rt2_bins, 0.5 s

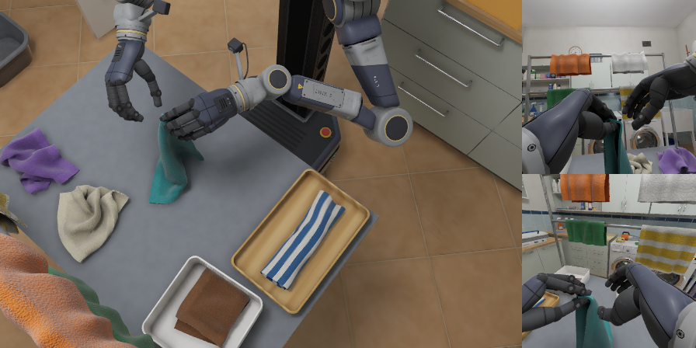R 535 14 280, 21 61 -76, 96 0 26, 40, tips 15 19 124, 21 74 125, 4 74 125, -13 74 121, -28 77 109. L 525 65 274, 68 -60 -42, -63 -19 -75, 0, tips 16 -40 125, 22 -52 126, 3 -51 126, -12 -47 121, -28 -49 110. Base. Camera 766 494 1099, -30 -23 -93, -61 79 0

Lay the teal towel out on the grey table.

0 122 99 129 149 138 125 148 128 128 128 128 128 128 128 128 128 128 128 128 128 128 128 126 133 147 110 153 164 255 128 128 128 128 128 128 128 128 128 128 128 128 128 128 128 128 128 128
